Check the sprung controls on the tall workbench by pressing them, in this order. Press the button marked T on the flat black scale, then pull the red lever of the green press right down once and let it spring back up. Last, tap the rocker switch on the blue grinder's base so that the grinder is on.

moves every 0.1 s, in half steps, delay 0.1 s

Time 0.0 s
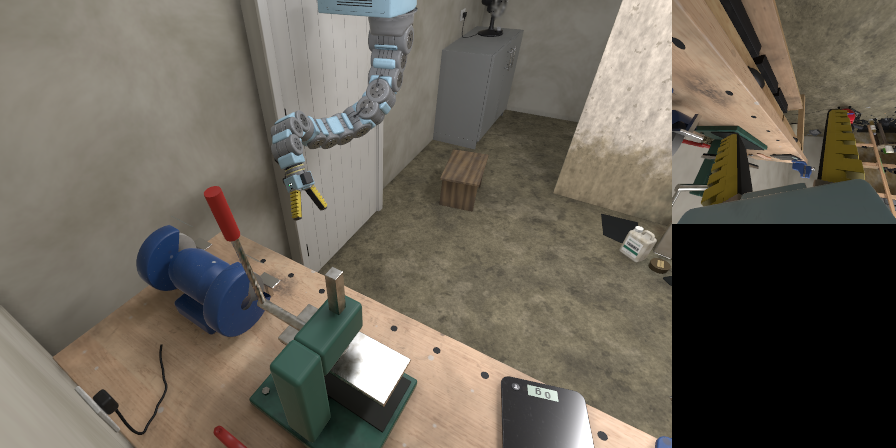C540 R471686489529579446561528574092e470657573

hold
B500498502
B500494507
B500487515
B500480522
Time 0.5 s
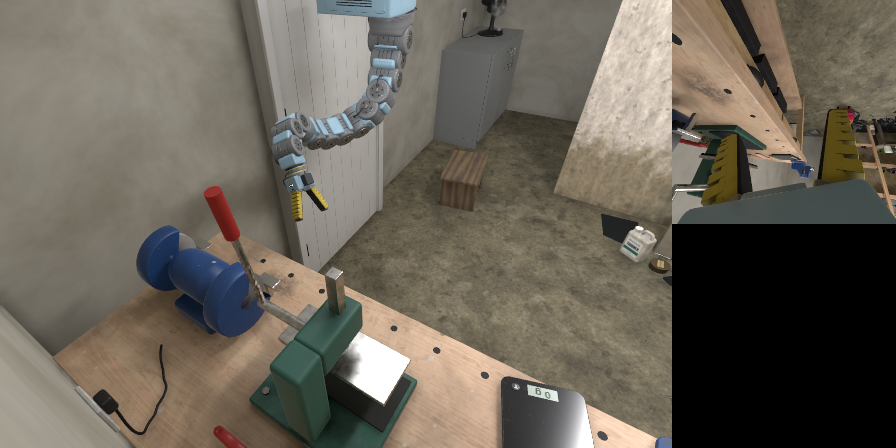C540 R472686487530579447560528575092e470657572

B499473529
B498467536
B497461542
B495455547
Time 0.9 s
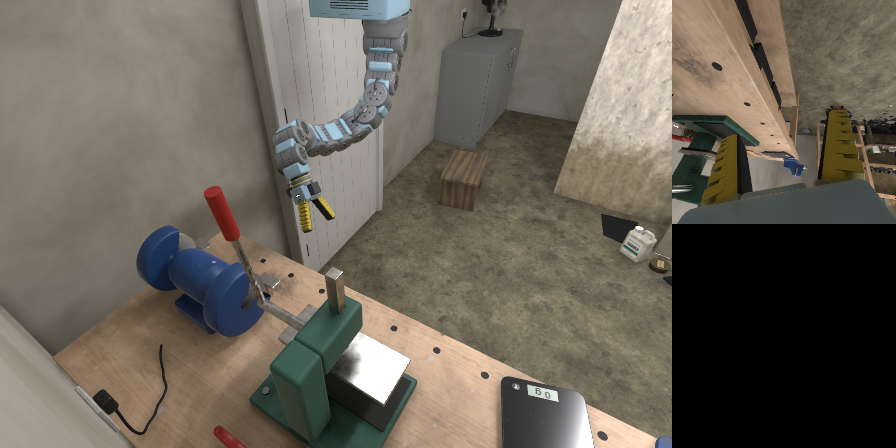C540 R480686472535579450552528581092e470657558

B493450552
B490445557
B487442561
B484438565
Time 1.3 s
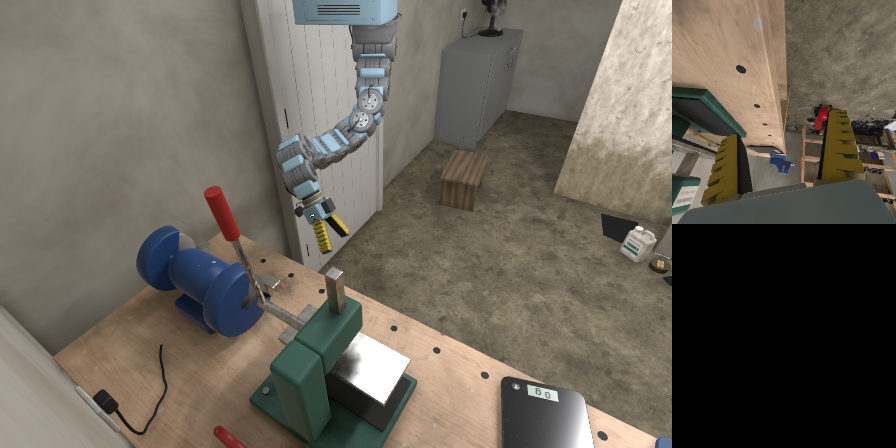C540 R493686449543579456538528588092e469657534

B480437567
B475436568
B471436569
B468437569
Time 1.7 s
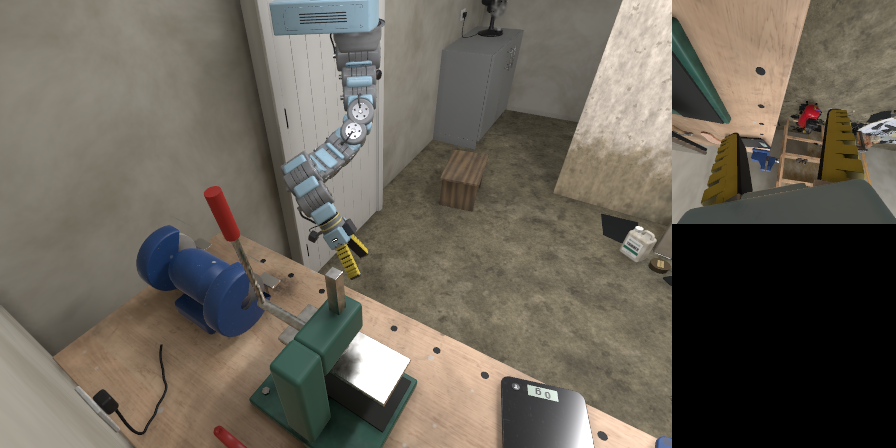C540 R509686427551579466519528594092e470657504

B465439569
B463443568
B462447565
B462452562
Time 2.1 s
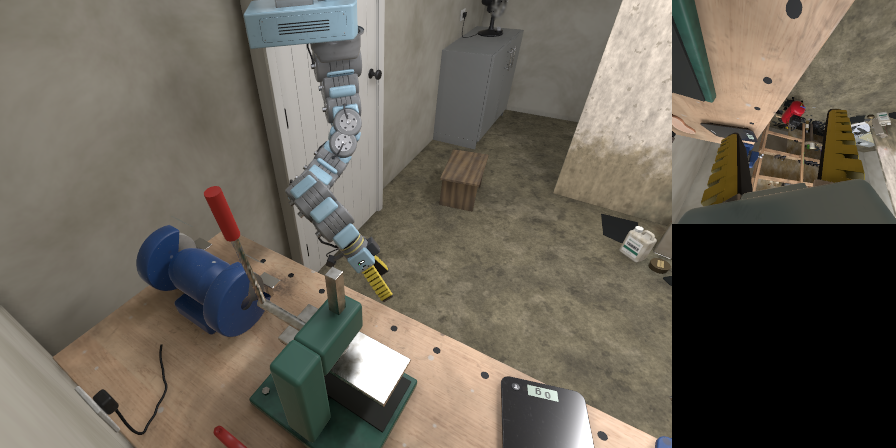C540 R525686410557579477499528596092e471657477

B461457559
B463463554
B466468549
B469474544
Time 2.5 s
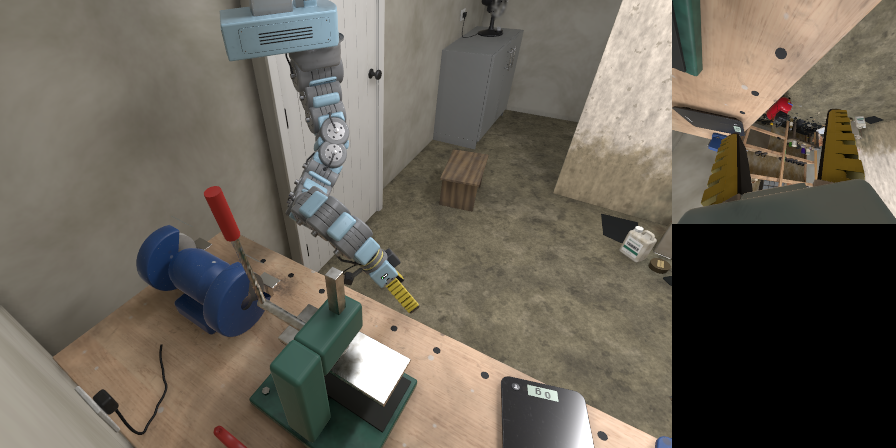C540 R536686402560579488482528594092e472657457

B472479538
B477483531
B482487524
B487491518
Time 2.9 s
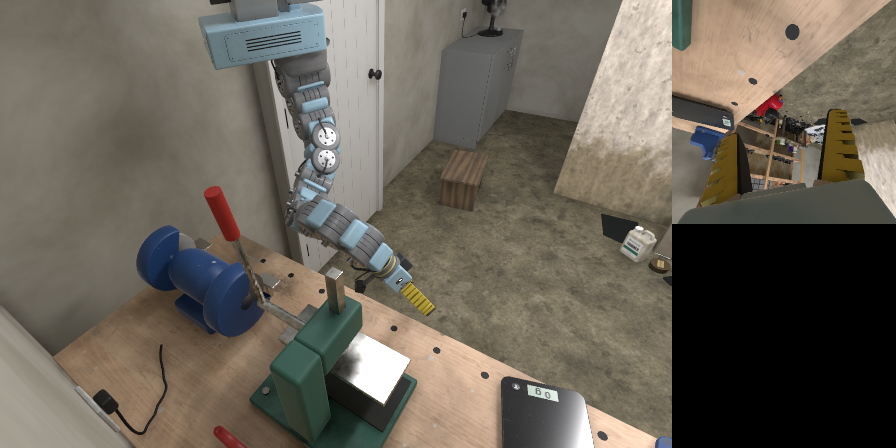C540 R543686400561579494472528592092e473657447

B492495511
hold
hold
hold
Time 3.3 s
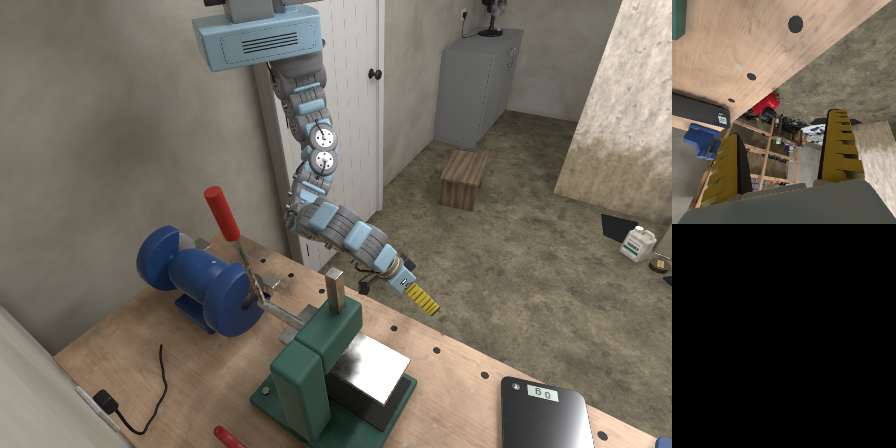C540 R544686400561579496469528591092e473657444

hold
R515500485488496500460
R530498471478490502460
R541498463471488502460
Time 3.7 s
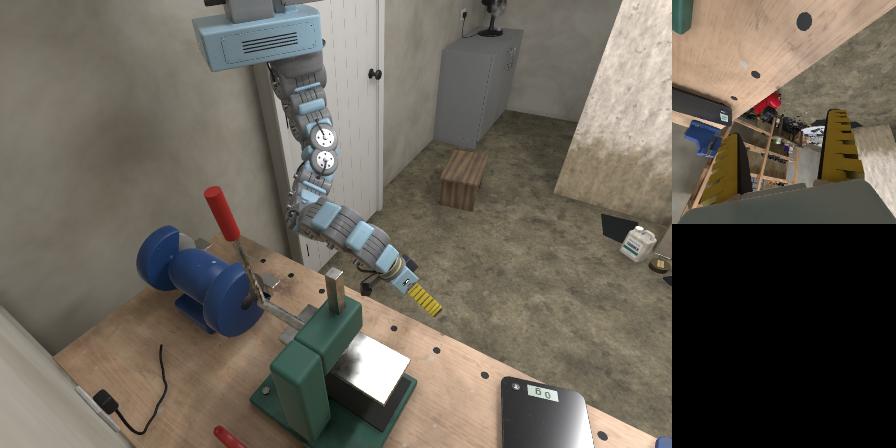C540 R546686398561579493467533588087e474657444

R541500459469488503460
R541500459466488504460
R544498458465488506460
R543500460464488507474
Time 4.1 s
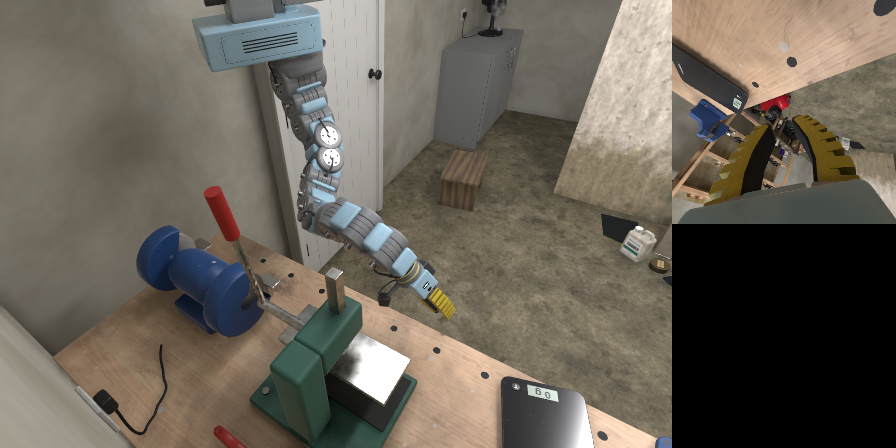C540 R556686389561577481458551575017e483657444

R541500459464490507500
R538502461466490508500
R539502462465490510500
R539502462465490510500
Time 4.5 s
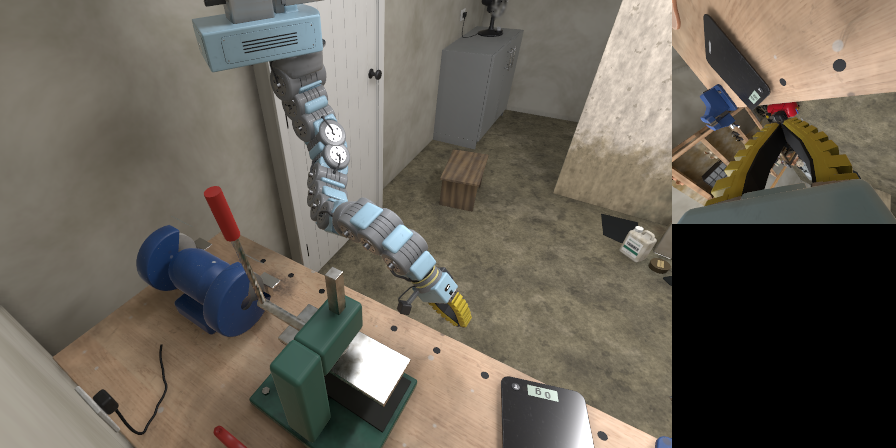C540 R565685380559574467448565555000e494657444

R538500464466490511500
R537500463465490513500
R538500464464492514500
R537500466466492515500
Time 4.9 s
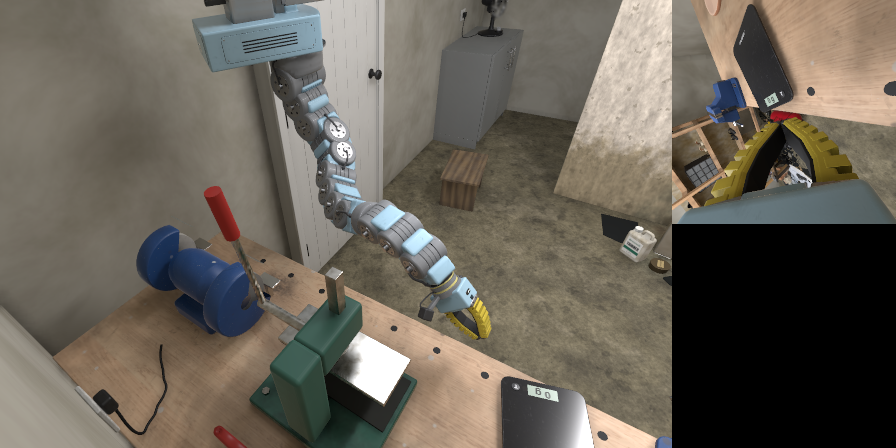C540 R574685371556569455438571533000e504657446

R535500467466492515500
R532502467468492516500
R533502470467494518500
R534502471469494519500
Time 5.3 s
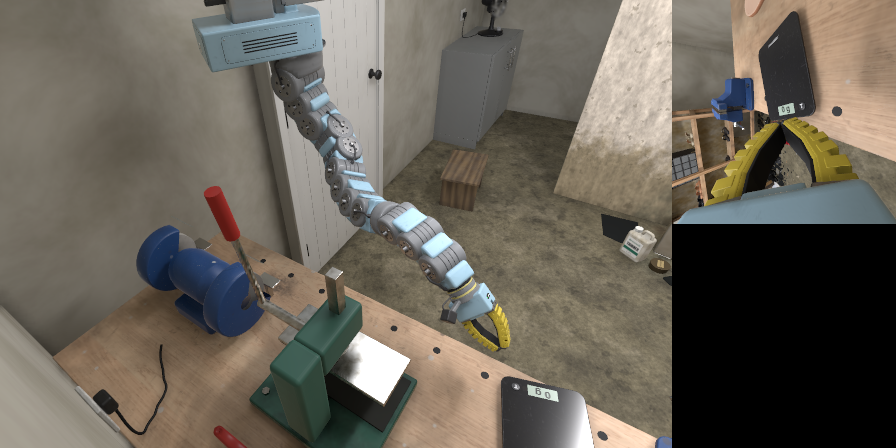C540 R581685364552563443429569512000e516656448

R533500475470494517500
R525502480475496516500
R517504486482498513500
R509500491489498508500
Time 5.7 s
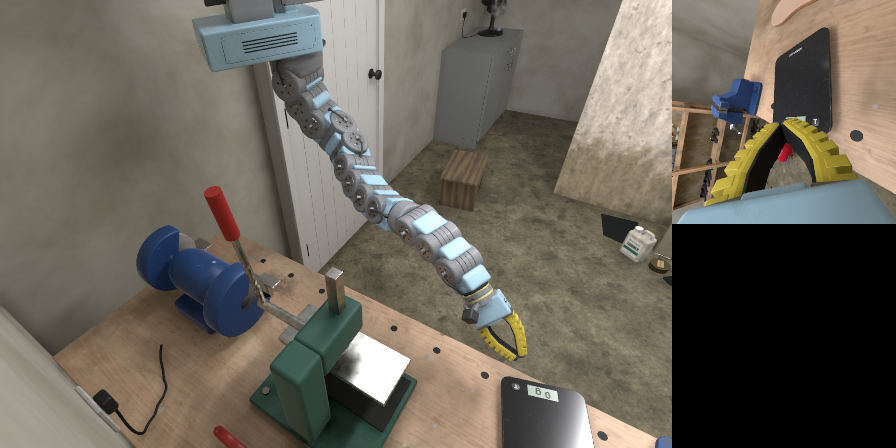C540 R588686359547557433421561495000e526655450

hold
hold
hold
R501520489
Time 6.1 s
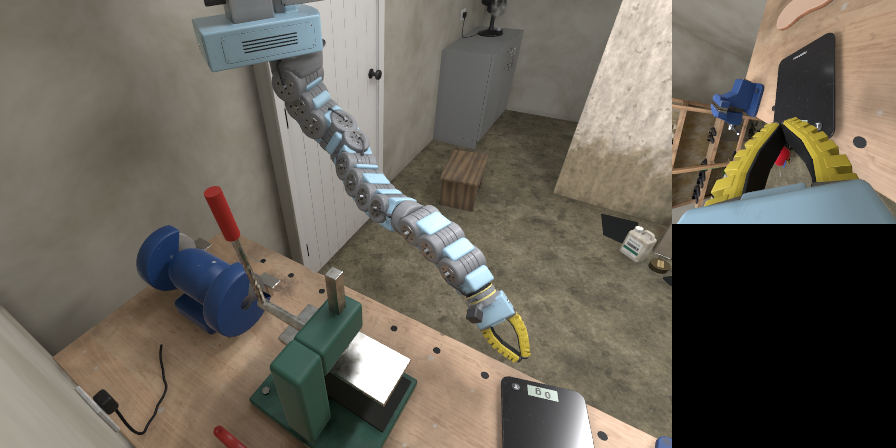C540 R589686358547556432419559493000e528655451

R500538479500502500500
R506542478
R507550483
R510542487
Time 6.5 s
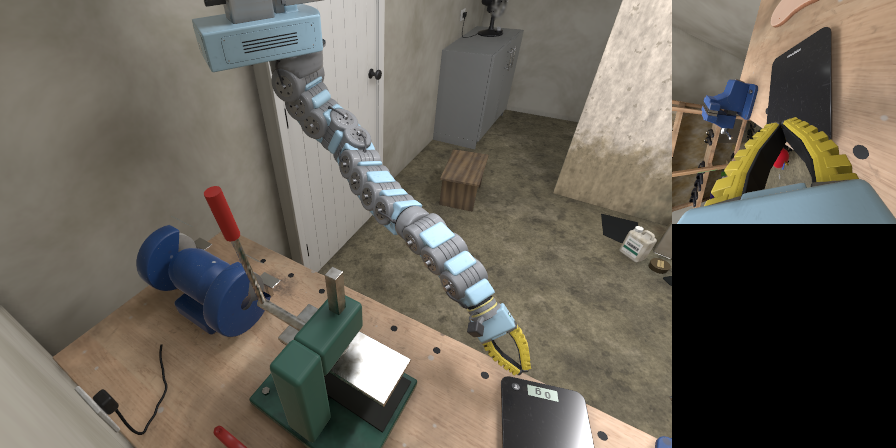C540 R589694354546556431419559494000e532654449

R508538491
R505536496
R499528497
R500522500
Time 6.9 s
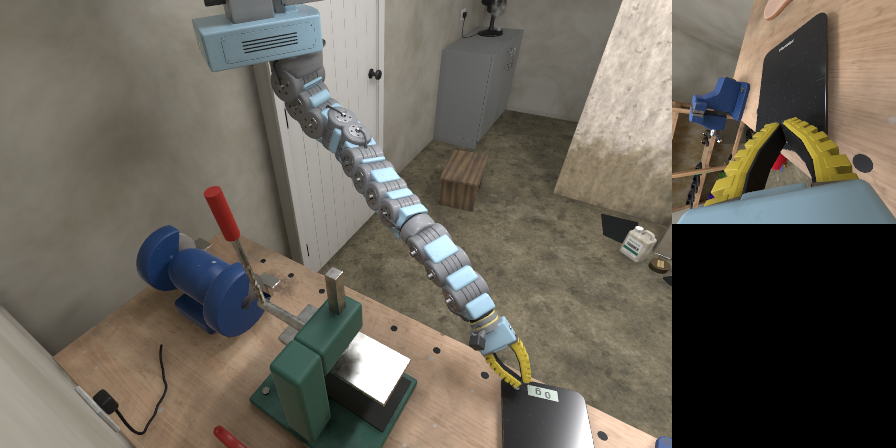C540 R591702352546556431419559494000e535653446

R500520500
R500516500
R502512501
R499510502
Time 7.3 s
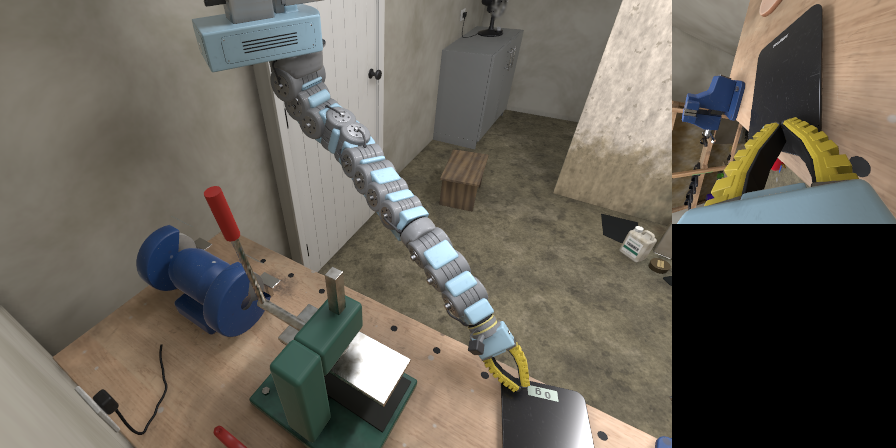C540 R591705352546556431419559493000e535653445

hold
hold
R499492502
R499472502
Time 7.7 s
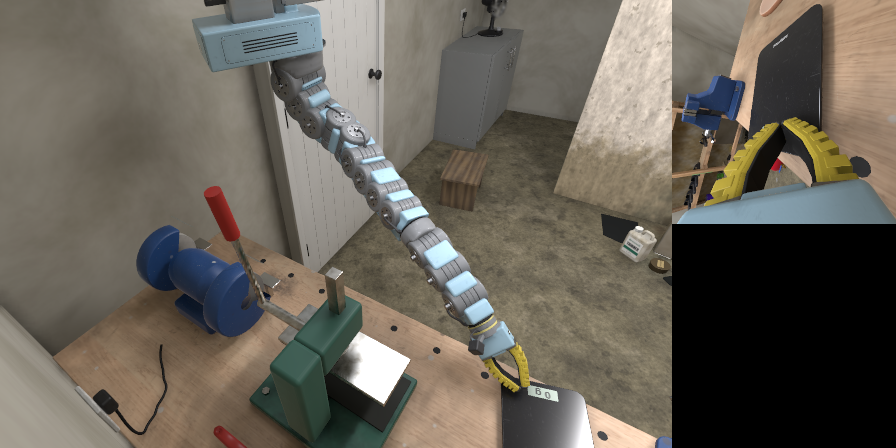C540 R591705352546556431419559494000e535654445

R492456502
R481448505
R465450513e463512521
R454452520e448516519
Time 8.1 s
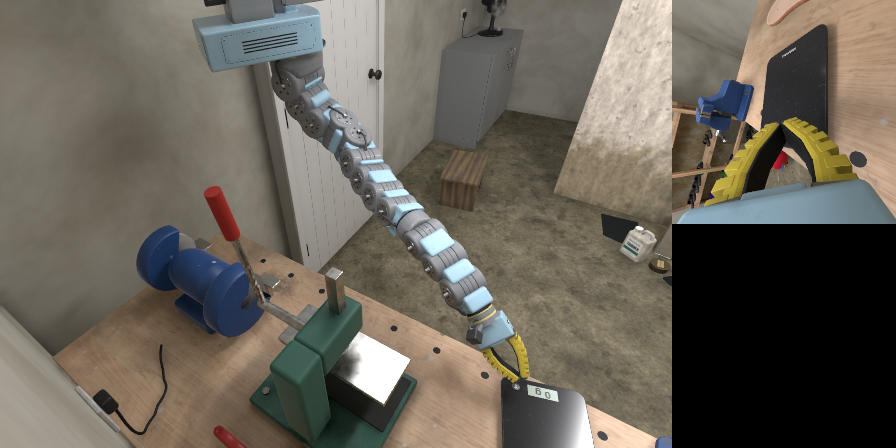C540 R588695353546556431419559494000e532654448

R447452521e436516512
R444462522
R453470519
R461476517
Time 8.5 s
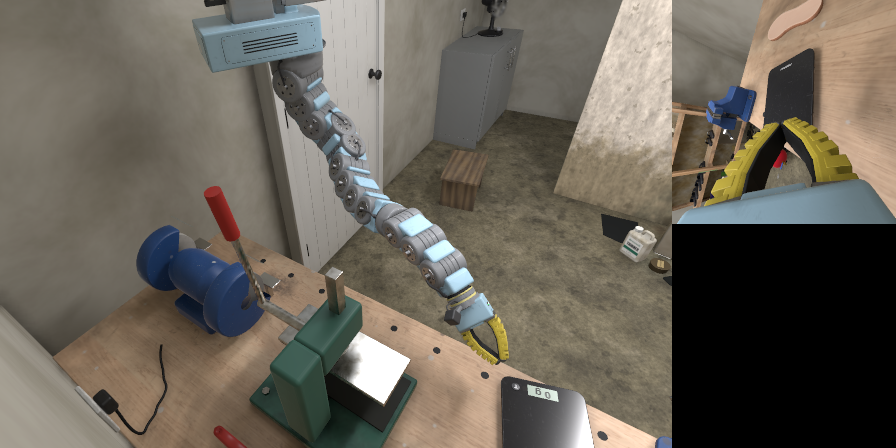C540 R576686358546556431419558494000e519657451

R475488509
hold
R500500500
hold
